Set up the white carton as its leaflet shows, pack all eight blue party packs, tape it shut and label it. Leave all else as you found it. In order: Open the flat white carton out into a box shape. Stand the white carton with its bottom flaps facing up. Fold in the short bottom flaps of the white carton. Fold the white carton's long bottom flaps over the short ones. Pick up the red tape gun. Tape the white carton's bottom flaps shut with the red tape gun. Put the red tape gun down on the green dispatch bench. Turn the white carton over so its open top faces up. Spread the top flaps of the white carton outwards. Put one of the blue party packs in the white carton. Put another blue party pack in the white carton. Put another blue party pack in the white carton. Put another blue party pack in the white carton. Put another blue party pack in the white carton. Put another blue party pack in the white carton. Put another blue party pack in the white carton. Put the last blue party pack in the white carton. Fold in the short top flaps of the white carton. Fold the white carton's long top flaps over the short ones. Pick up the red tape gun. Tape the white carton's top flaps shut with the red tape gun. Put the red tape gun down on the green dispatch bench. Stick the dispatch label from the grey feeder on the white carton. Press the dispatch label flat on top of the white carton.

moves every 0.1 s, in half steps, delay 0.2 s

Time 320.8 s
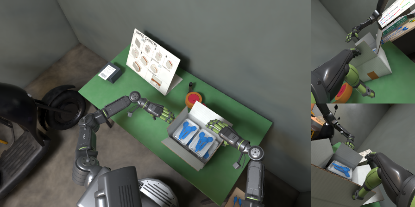C562 R559769342461584539441445559096t515478617i521615619m504616620r487616616l472613596e575752239 L492789370546584472427554543096t515525615i521383617m504380617r488380614l472386595e391760356

R465510528488500488500 L527498474505500507500
R466514526490500489500t503501501 L526502476505500507500i500496498
R467520525490500489500 L524508475505500507500i500497498
R468526523488500488500e494490534 L523510476507500508500i500497498
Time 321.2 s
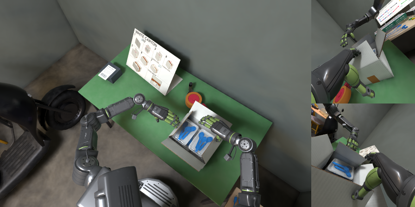C562 R552771348469590531436456563096t516478617i521615619m504616620r487616616l472613596e575749246 L498788365542587475425548544096t515525615i521381616m504380617r488380614l472386595e394758358

R472530521489500487500t501502501e494490534 L521516480507500508500
R475534520489500487500t501503501e491494534 L518520481507502508500i500501501
R476542518486500485500 L516524481506500510500i500502501
R477546516484500484500t500504501 L514526485506500510500
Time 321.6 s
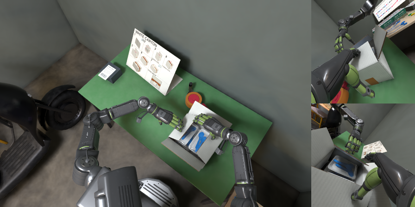C562 R546778353477595523432468566096t516477617i521615619m504616620r487616616l472613596e573747253 L502791361536591479422542546096t515525615i521378614m504381617r488380614l472386595e397758359

R480550514482500483500t500504501 L510530487507500508500i500501501
R485552510481500482500 L506532490507500508500e517498503
R489552507482500480500t501503501 L501534494504500509500m501499500
R491550504485500482500t502503501 L499532497505502507500
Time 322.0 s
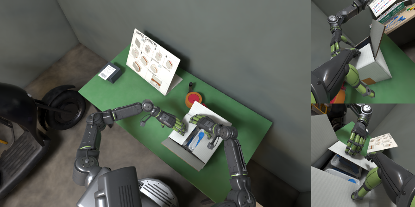C562 R543788356490599510429486569096t516478617i521615619m504616620r487616616l472613596e571746261 L505797359531593482419536547096t515525615i521380616m503380617r488380614l472385595e401758359

R496534500490500489500 L498522499i500501500
R500516496t501500501i500503498m500503498r500503498l500503498 L498506499t500498502i500509505m501507504r500506504l500506504
R505510491t499498500 L490478506501500503500t500489507i500514508m500513508r500512508l500511508
R510510487t504494498i500505496m499506496r500505496l500505496 L480454514501500505500t500489507m500513508r500512507l500511508
